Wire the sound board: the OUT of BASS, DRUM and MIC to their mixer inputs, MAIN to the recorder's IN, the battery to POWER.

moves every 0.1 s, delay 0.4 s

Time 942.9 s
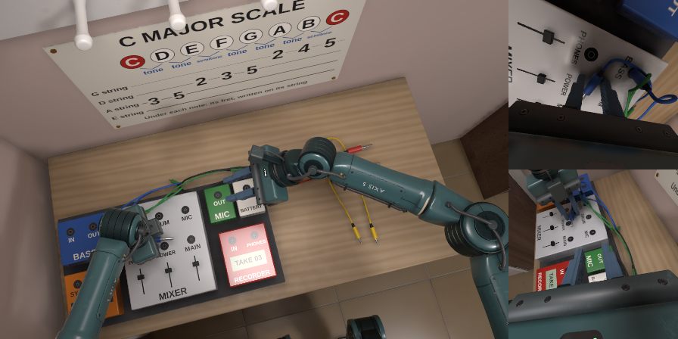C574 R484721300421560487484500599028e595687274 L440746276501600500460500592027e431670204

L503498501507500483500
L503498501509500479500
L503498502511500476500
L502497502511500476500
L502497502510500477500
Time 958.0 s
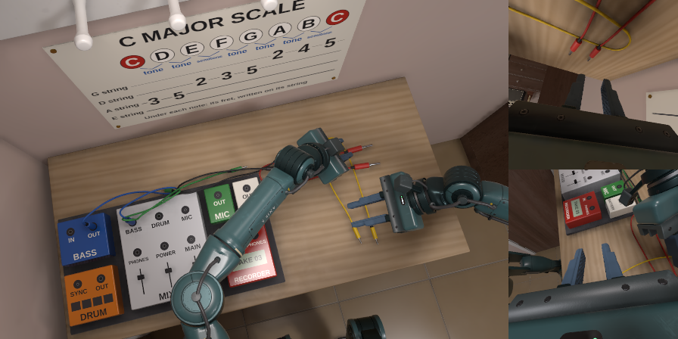C574 R549723287421560487484500599028e659687260 L551742328559571538447500585028e477692246

hold
L502502502
L505505504
L509510507
L512514510500501500500
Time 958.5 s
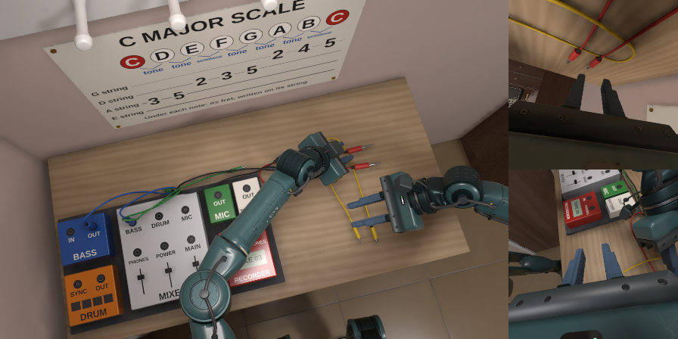C574 R549723287421560487484500599028e659687260 L552746329560571538447500585028e478695246

L514517510
L513518510
L511517508501500500500
L508514505
L504511503
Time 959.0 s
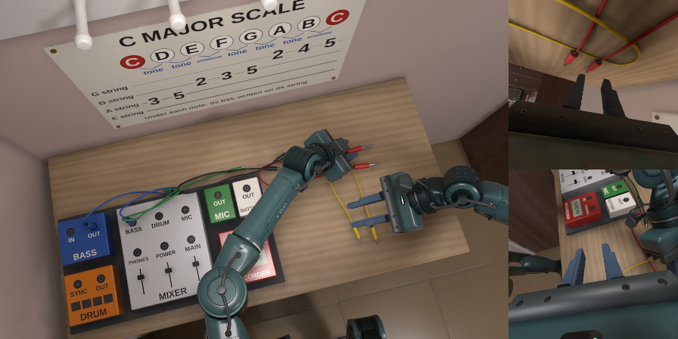C574 R549723287421560487484500599028e659687260 L556751332560571537448501585028e485698247

L502509502
L501506501
L501503500
hold
hold
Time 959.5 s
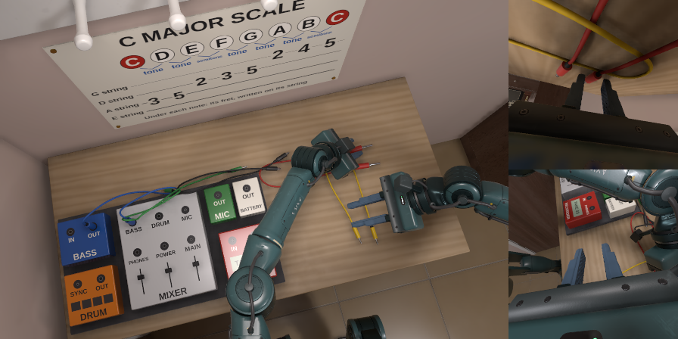C574 R549723287421560487484500599028e659687260 L560759335560571537448500585028e498704247

L499501500500500500472
hold
hold
hold
hold
hold
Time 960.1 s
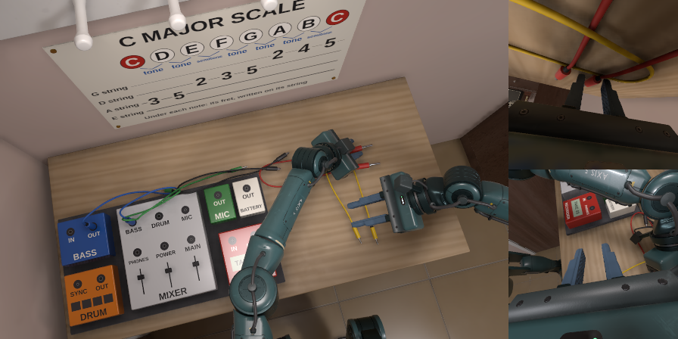C574 R549723287421560487484500599028e659687260 L561760335561570537448500585024e499705247

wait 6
L500495500
L500487500
L501475499
L501465498
L501456497
